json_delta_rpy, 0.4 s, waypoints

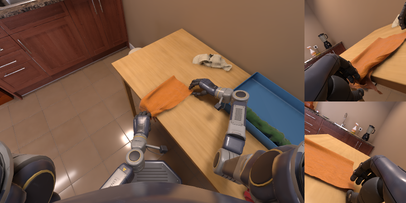R 541 -232 883, 29 46 -84, 69 50 52, 20, tips 15 29 124, 21 64 125, 4 64 125, -13 65 122, -28 67 109. L 364 16 872, 52 -17 -83, -85 -5 -52, 20, tips 15 -30 124, 21 -64 125, 4 -65 126, -12 -64 122, -27 -67 109. Base. Head 0 60. Camera 99 -1 1522, 50 0 -87, 0 -100 0

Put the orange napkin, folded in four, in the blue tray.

{"right": {"position": {"x": -16.9, "y": -15.9, "z": 3.9}, "rotation": {"roll": -1.7, "pitch": 2.8, "yaw": -0.1}, "grip": 0.26, "thumb": {"thumb_x": 0.0, "thumb_y": -1.6, "thumb_z": 0.0}, "index": {"index_x": 0.0, "index_y": 3.4, "index_z": 0.0}, "middle": {"middle_x": 0.0, "middle_y": 3.4, "middle_z": 0.0}, "ring": {"ring_x": 0.0, "ring_y": 2.4, "ring_z": 0.0}, "little": {"little_x": 0.0, "little_y": 2.4, "little_z": 0.0}}, "left": {"position": {"x": -23.4, "y": -2.2, "z": 2.1}, "rotation": {"roll": 0.1, "pitch": 1.5, "yaw": 0.0}, "grip": 0.27, "thumb": {"thumb_x": 0.0, "thumb_y": 3.3, "thumb_z": 0.0}, "index": {"index_x": 0.0, "index_y": -2.4, "index_z": 0.0}, "middle": {"middle_x": 0.0, "middle_y": -2.4, "middle_z": 0.0}, "ring": {"ring_x": 0.0, "ring_y": -3.5, "ring_z": 0.0}, "little": {"little_x": 0.0, "little_y": -1.8, "little_z": 0.2}}, "base": {"forward": 0.1, "left": 0.0, "turn_left": 0.0}}
